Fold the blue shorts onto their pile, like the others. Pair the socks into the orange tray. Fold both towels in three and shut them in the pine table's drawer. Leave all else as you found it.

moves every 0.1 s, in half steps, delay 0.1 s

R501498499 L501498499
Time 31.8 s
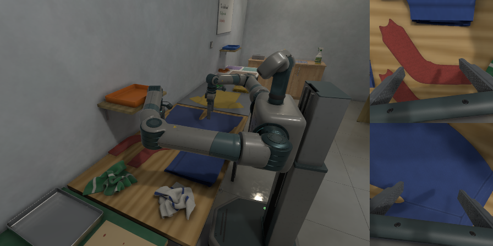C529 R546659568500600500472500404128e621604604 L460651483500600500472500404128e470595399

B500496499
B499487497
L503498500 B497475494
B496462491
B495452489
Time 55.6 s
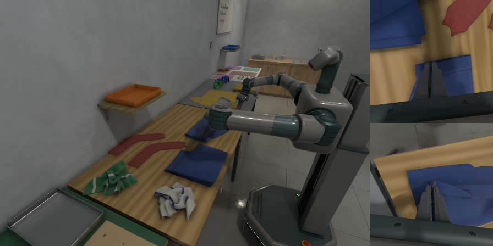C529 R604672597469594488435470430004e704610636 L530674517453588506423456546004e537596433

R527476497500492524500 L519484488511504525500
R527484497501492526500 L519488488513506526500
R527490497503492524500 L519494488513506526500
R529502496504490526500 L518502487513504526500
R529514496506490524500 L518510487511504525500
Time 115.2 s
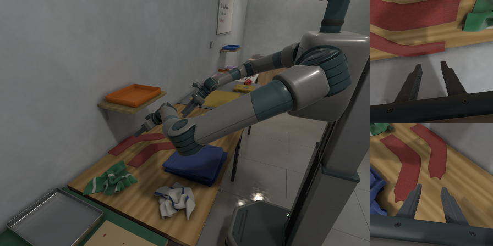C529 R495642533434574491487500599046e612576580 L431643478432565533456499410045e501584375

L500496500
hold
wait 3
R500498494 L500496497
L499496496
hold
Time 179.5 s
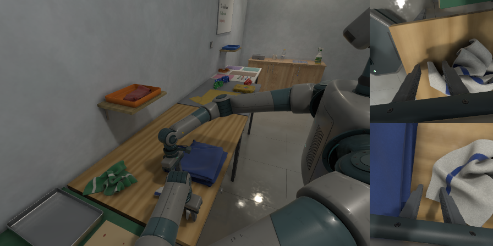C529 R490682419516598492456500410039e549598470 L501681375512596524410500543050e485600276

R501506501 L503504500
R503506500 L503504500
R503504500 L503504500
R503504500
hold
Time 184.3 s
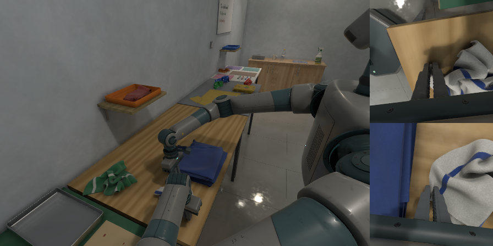C529 R490683419516598492457499410007e549598470 L500683375512596525410500544007e486600276

hold
R503506503
hold
R503504503
hold
hold
R503506503
hold
hold
R503504503
hold
hold
R503506503
hold
R503504503
hold
hold
R503506503
hold
hold
R503504503
hold
hold
R503506503
hold
hold
R503504503
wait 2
R504490502503502500500 L501488499
R505472503503504500500 L500470497
R507446502503508500500 L498444494
R510424502501512501495 L496422493
R511410503501518501500 L495410491
R514410506500524500500 L492408491499502499500
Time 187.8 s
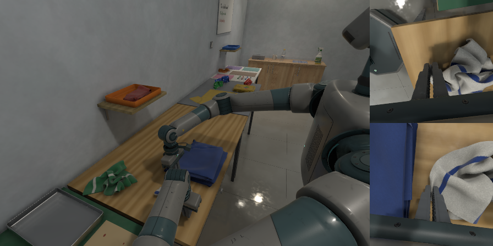C529 R491672419515599492451501413004e549592474 L500672374512596525410500544007e484595273

R513412512500532500500 L489412491497506500500
R516418512499536499500 L488418492497508500500
R516424515499540499500 L488426495499508501500
R516430515499540499500 L486430496499508501500e491458502
R515434516500540500500 L485434495497508500500e491458505
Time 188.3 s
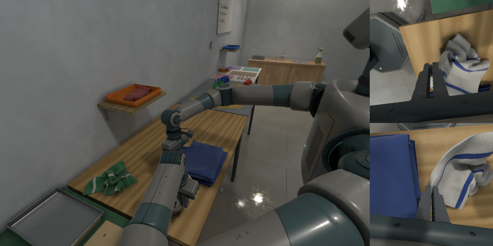C529 R493656421512599489431500428004e553584481 L496656372513596523412500548007e483585272

R516438515500540500500 L486436496496506501500e490458506
R516436515500540500500 L486436496496506501500
R516434512499540499500 L487434498
R516432512499540499500 L487432501499502501500
R516432509500540500500 L489432499497500503500
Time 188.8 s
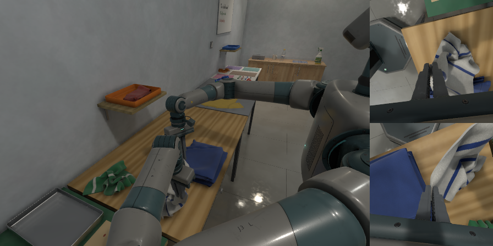C529 R496644424509599486415500448004e557578487 L493644371513597521414500551007e481577272

R515434508499540501500 L489434499498498504500
R515436508498540504500 L490436501498496504500
R515438508498540504500 L490440501500494506500
R515440508498540504500 L490440504500494506500
R515442505497540505500 L490440504501494507500
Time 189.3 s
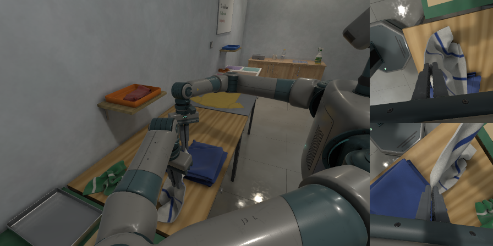C529 R499629426502599483403498477004e562572493 L490629371509597521413498548007e480570273

R515440505498540507500 L489440502500494508500
R517442504500540508500e515480514 L491440502500492508500e497462505
R515438505500540508500e520466520 L491438502501492510500
R517436504499540511500e522460518 L491436502501492510500e498470504
R517432504499538511500 L489432502502492511500e500464506
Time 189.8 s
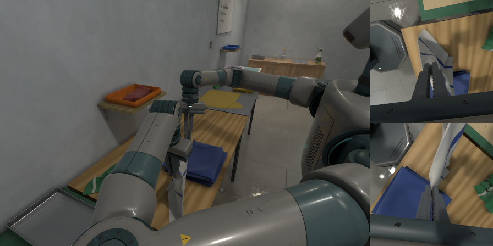C529 R501618427492598483400493503004e567565497 L488618372502598521411493544007e480562274

R518426502501538513500 L489426502501494513500e500456506
R517418501501536513500 L489418502502494514500
R517412501504536513500 L490412501502496514500
R518410500504532513500 L490410501502496514500
R518410500506528513500 L490408501503496516500
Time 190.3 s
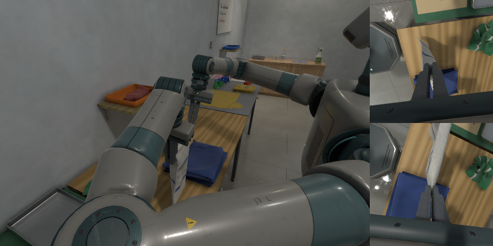C529 R504602427479597488406483529004e571554499 L485602372492597523410483540007e481552275

R518408500508524515500 L492408500505496517500
R517406498510522515500 L492406500505496520500
R517408498512520516500 L493408498503498519500
R514422498510516515500 L494420500503498516500
R513438499509512510500 L496438498504498513500
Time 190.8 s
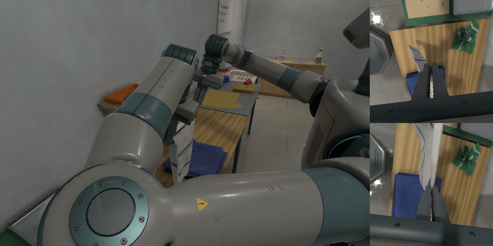C529 R508582427467594500415470543004e572540497 L483582372478594525412470537004e482542276

R508462500505508506500 L497462500
hold
hold
hold
hold
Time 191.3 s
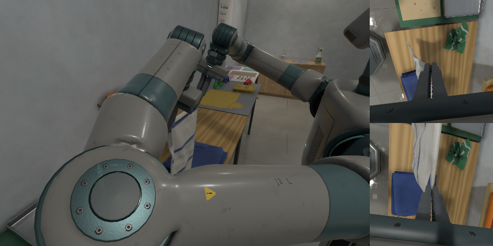C529 R508577427465593503417467546004e572537496 L482577373475593526413467536004e483540276

R503498500
hold
hold
hold
hold
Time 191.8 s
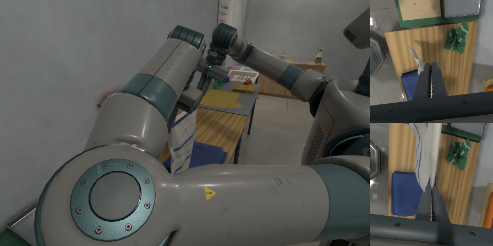C529 R508577427465593503417467545004e572537496 L482577372475593526413467536004e483540276

hold
hold
hold
hold
hold
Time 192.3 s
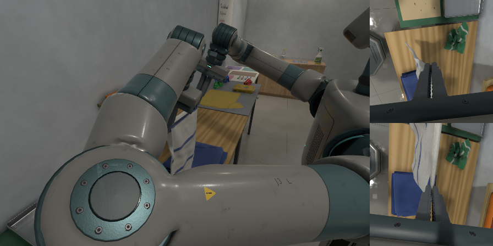C529 R508577427465593503417467545004e572537496 L482577372475593526413467536004e483540276

hold
hold
hold
hold
hold
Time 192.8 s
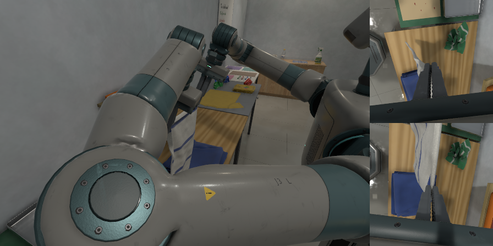C529 R508577427465593503417467545004e572537496 L482577372475593526413467536004e483540276

hold
hold
hold
hold
hold
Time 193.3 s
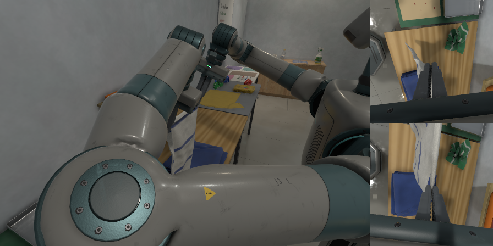C529 R508577427465593503417467545004e572537496 L482577372475593526413467536004e483540276

hold
hold
B500499500
B500495500
B500488500
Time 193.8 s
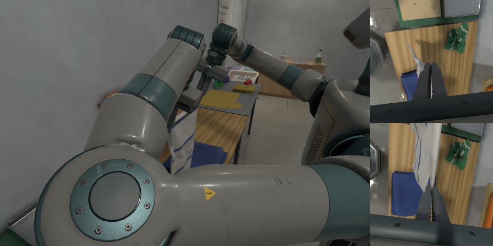C529 R508577427465593503417467545004e572537497 L482577373475593526413467536004e483540276

B500481500
B501473500
B501466499
B501460500
B501455500
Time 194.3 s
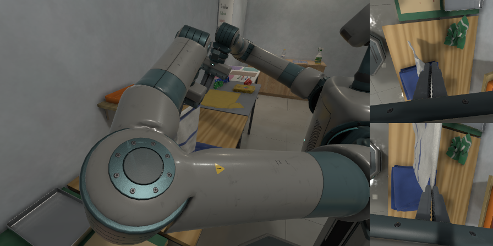C529 R514577439465593503417467546004e579537511 L488577385475593526413467537004e489540291

B501449500
B501444499
B501439499
L505496503 B501435499
B501432500
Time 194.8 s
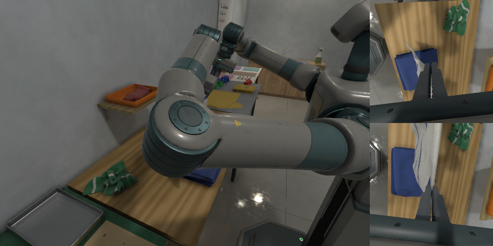C529 R526577466465593503417467546004e591537539 L500577412475593527413467537004e502540319

B501430500
B502428500
B502427499
B501426499
B501426499
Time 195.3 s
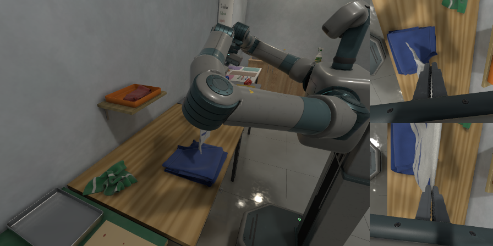C529 R542577501465593503417467546004e607537574 L516577447475593526413467537004e517540354

B502427500
B502429500
B501431499
B501435499
B501439500
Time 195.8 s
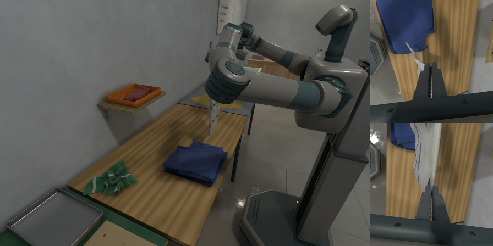C529 R558577536465593503417467546004e623537608 L532577482475593526413467537004e533540388

L502498496 B501443500
B501447500
B501453499
B501459499
B501465500
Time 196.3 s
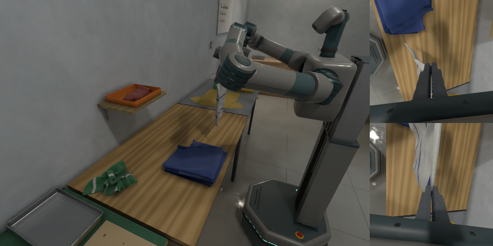C529 R570577562464593503418467546004e635537633 L544577508475593526413467537004e544540413

B501471500
B500479500
B500486500
hold
hold
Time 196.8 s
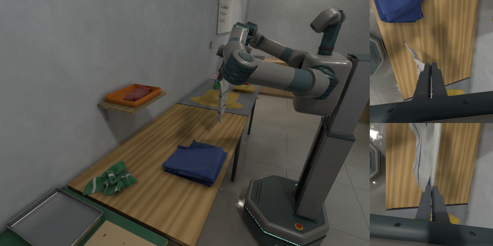C529 R575577573464593503418467546004e639537642 L549577519475593526413467537004e548540422

hold
hold
hold
hold
R504498502500500500500
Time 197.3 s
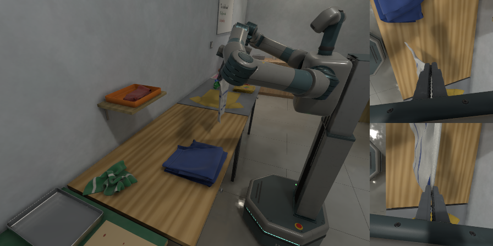C529 R575577573465593503418467546004e639537642 L548577519475593527413467537004e548540422

hold
hold
hold
hold
L503498500
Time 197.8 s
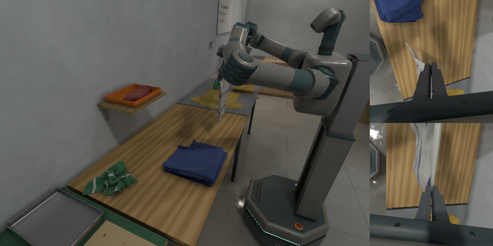C529 R575577572465594503417468546004e639537642 L548577518475593526413467537004e548540422

hold
hold
hold
hold
hold
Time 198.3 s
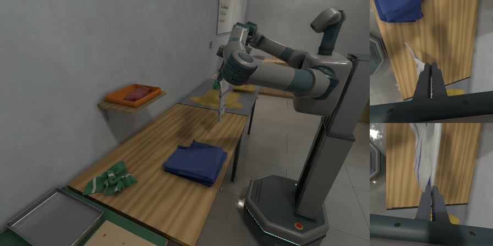C529 R575577572465594503417468546004e639537642 L548577519475593526413467537004e548540422

hold
hold
hold
hold
hold
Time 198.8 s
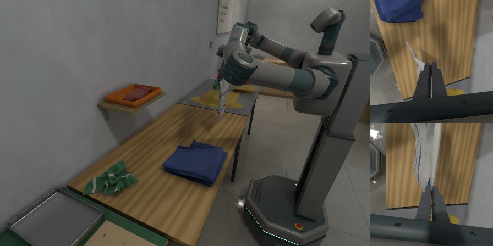C529 R575577572465594503417468546004e639537642 L548577519475593526413467537004e548540422

hold
hold
hold
hold
hold
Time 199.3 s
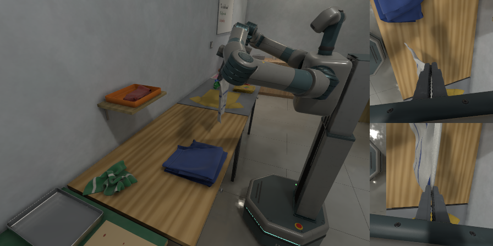C529 R575577572465594503417468546004e639537642 L548577519475593526413467537004e548540422

hold
hold
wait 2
R501500501 L501498501
R494502508 L494502505
R483508517501500501500 L484508515501500501500
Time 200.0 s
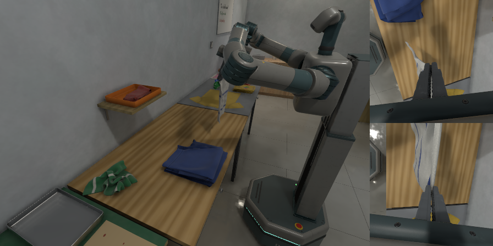C529 R575577573465594503417468546004e639537642 L548577519475593526413467537004e548540422

R470514529501500504500 L470514527501500504500
R458520540502500506500 L458520537501498504500
R451524544 L451522541501498504500
R448526547502502506500 L448526544501498504500
R448526547504502507500 L447526542502498506500
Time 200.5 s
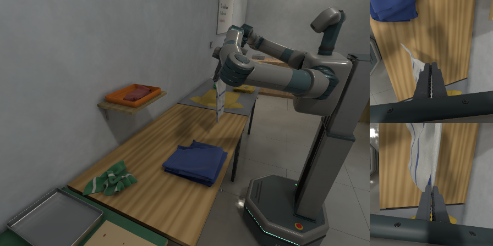C529 R567581579463593503418466545004e639542644 L541581525474593527414465536004e546543427

R446526545 L445526541
R448526544504500507500 L447528539502500506500
R445526544 L447528539502500506500
R445528544504500507500 L447528539504498507500
R445528544 L444530539e493516528
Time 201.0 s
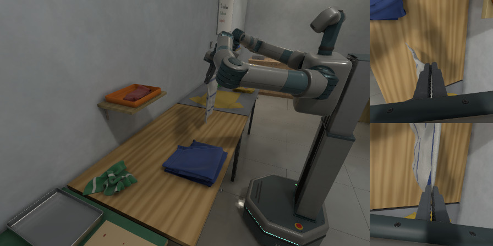C529 R555587589460592505419462545004e639548645 L529587534471592528415462535004e544548434

R445530541504502507500 L443530538502498506500e493518528
R444530539 L444530536502500506500
R445530538502502506500 L444530536502500506500
R443530538502500506500 L443528535502500506500
R443528538502500506500 L441528533
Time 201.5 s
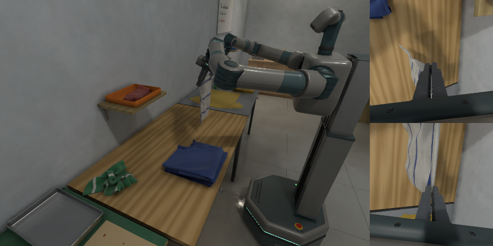C529 R544594597457590506420459545004e637553644 L517594542468590529416459534004e542552440

R441526536504502507500 L441528533502498506500
R441526536 L440528535
R441528536504502504500 L440526535502498506500
R441528536504500504500 L439526533
R443530535504500504500 L442530531502500506500
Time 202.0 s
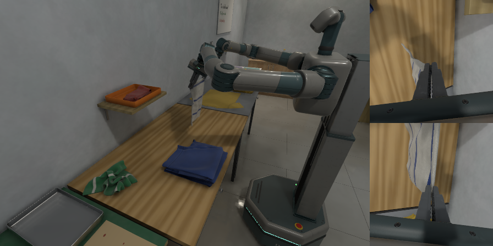C529 R531600605455589507422456545004e633557642 L505600550465589530416456533004e541556448

R444534534502502506500 L443532529
R450538528 L452538527502500506500e498524534
R472544517 L474544515e499526517
R503548503 L500548500e499526501
R532544488e516526515 L531544486e500524479
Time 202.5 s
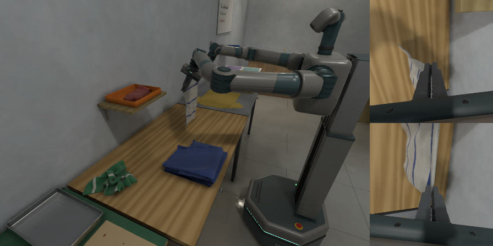C529 R521610611453588508423454544004e630562640 L495610556463588531417454533004e541561453

R552536478e524518521 L551538476501500499500
R563530471501500499500 L561530470
R567530470 L564530467500500497500
R565534471500500497500 L563534468
R563538471497500497500 L561538470
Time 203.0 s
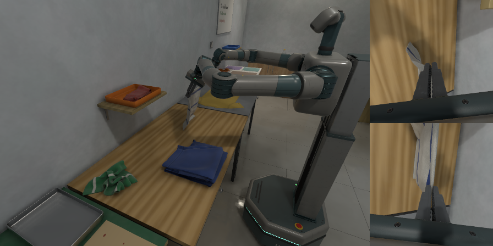C529 R532617605453588509423454544004e636566644 L506617551464588531417454533004e541565445

R560542474 L561542472497500497500
R560544474 L560542471
R558548475500500497500 L558546472497500497500
R558548475500500497500 L557548471
R555550475499500496500 L554550473499500496500
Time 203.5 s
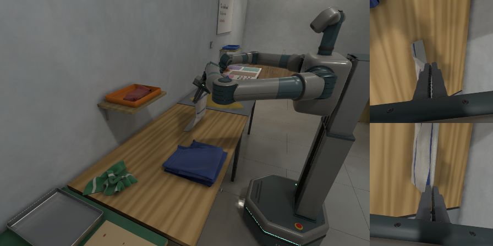C529 R543626601454588508422455544004e641571648 L517626546465589530417456533004e542570440

R555552475 L554552473
R554552476 L552552475
R554552476500500497500 L554552473
R554550476 L554552473499500499500
R554552476 L552552475e505526485
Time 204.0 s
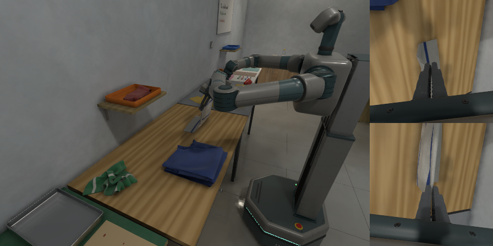C529 R553637595456589507421457544004e645578650 L527637541466589530416457533004e543577435

R554552476 L552552475
R554552476 L551552473
R552552475 L551552473
R552552475 L551552473
R551554476e514534501 L552552475
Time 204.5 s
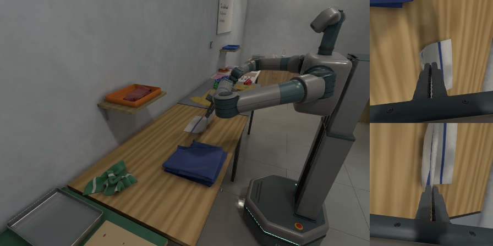C529 R564648590456589507421458544004e649585650 L537648536467590529416458534004e544583432

R552554478e514532501 L551552476
R551554479 L551554476
R552554478 L552554475
R552552478 L552554475
R552552478 L551552473
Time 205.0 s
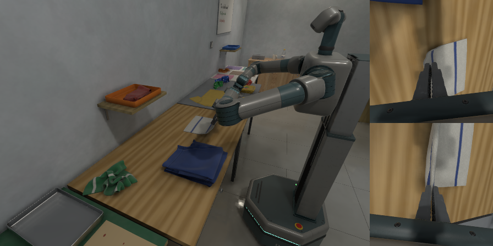C529 R575661585456590507421458544004e652593650 L548661530467590529416458534004e546591430

R552552478 L551552473
R551552476 L551552473
R554550476 L552550475
R555550475 L552548475
R554546476501502504500 L554548473501500504500
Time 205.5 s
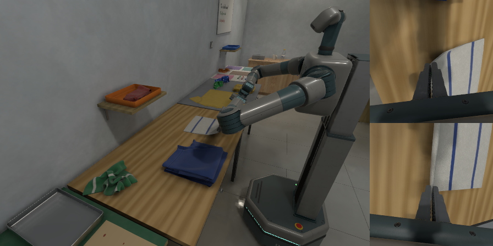C529 R585672580456590507421458544004e656602649 L559672525467590529416458534004e549600428

R554544476502502506500e518546490 L554544473502500506500e519544491
R548536479504502507500e515540490 L547536477504500507500e517538493
R538528482504502507500 L537526481
R523516490 L523516487501498504500
hold
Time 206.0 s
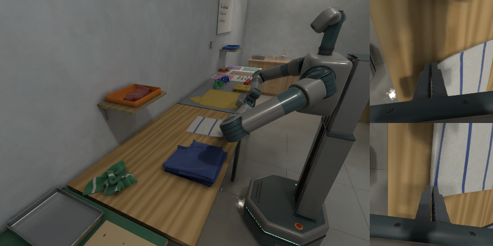C529 R593679576453588509423454544004e659610647 L567679521464588531417454533004e553608426

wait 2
R501498499
hold
R500492500501500499500 L499494499499500499500
R497482503499498496500 L497486500499500496500
R491468505496496490500 L493472501496498490500
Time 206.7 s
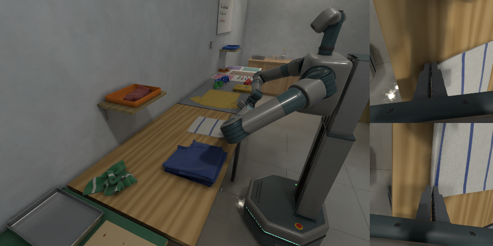C529 R594679576453588509423454544004e659609647 L568679521463588531417454532004e553608427

R485456508494494484500 L489460502494498484500
R480448510491492478500 L484452506491498478500
R472446511490492474500 L480454507490500474500
R468450512488494471500 L475458509488502471500
R464456513486494467500 L471464510486504467500
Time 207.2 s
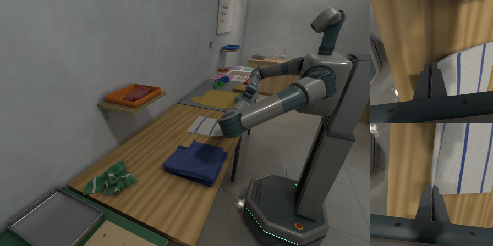C529 R590671578464593502416467542004e655598650 L565672522475593526412467534004e549598428

R461462516485494465500 L468468512486504467500
R459466517485494465500e459446493 L467472514486504467500
R458472516486496467500 L467478514485504465500
R458478516486496467500 L467482514485504465500
R458486516485496465500 L467488514487506464500e488478538
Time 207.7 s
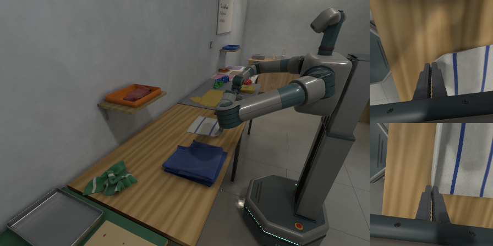C529 R581664582490599490409495541004e647588649 L557667525501599514408495539004e545590432

R459494517485494465500 L467494514488506465500e490488546
R461502516485494468500 L467500514488506465500e491494551
R461510516486494467500 L467506514486504467500
R462516515486496467500 L467512514486504467500
R462522515486496467500 L467516514486504467500
